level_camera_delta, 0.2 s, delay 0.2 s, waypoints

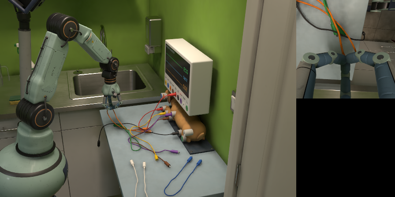R -196 787 1543, 0 100 0, -98 0 18, 0, tips 0 -6 133, 8 4 134, -6 3 134. Camera 887, 0 43 90, 100 1 0

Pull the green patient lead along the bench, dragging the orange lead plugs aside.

R500500500500501500500t500507495i490495492m510494492
